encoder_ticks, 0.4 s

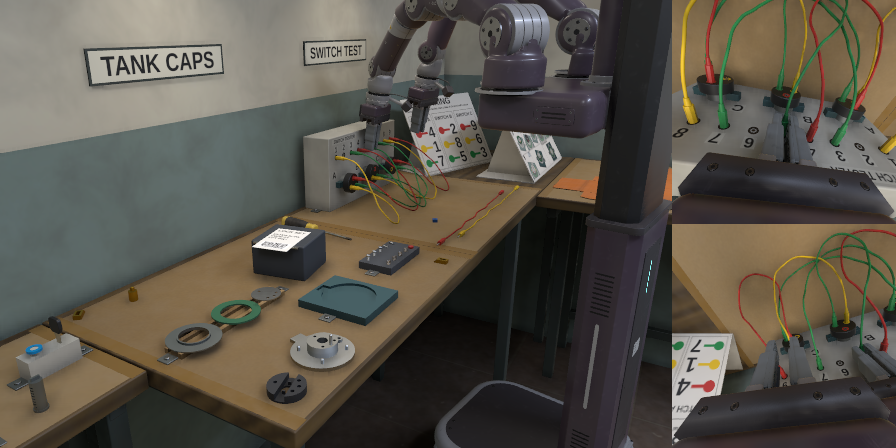R joints -5 50 -3 109 -3 14 6, 501 -157 197, 18 0 -98, -2 100 0, 18. L joints -24 62 15 57 -8 39 40, 571 -19 157, 15 3 -99, -17 99 0, 10. Torso joints 841. Base. Camera -437 1253 468, 64 -70 -32, -74 -67 -2
1995,2615,2014,3289,2013,2206,2121,18,1774,2757,2213,2697,1957,2492,2499,10,841,0,0,2048

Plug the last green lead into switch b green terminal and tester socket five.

1995,2612,2015,3293,2012,2204,2123,18,1771,2743,2223,2713,1948,2477,2512,0,841,0,0,2048
